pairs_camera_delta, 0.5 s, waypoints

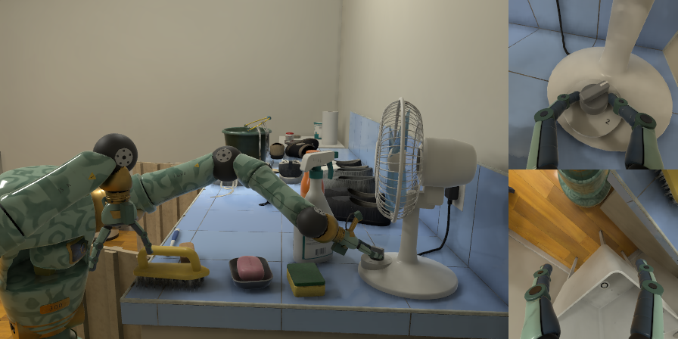R -219 145 681, 0 98 21, 75 -13 65, 83, tips 0 -50 96, 0 49 97. L 276 189 934, 87 43 24, 16 20 -97, 26, tips 0 20 96, 0 -17 96. Camera 428, 0 -98 -21

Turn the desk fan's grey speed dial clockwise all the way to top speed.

R: position x=+0 y=+1 z=+0 | L: position x=+0 y=+0 z=+0 rotation rx=+0.0 ry=+0.1 rz=+0.1 grip=+13 thumb thumb_x=+0 thumb_y=+6 thumb_z=+0 index index_x=+0 index_y=-7 index_z=+0
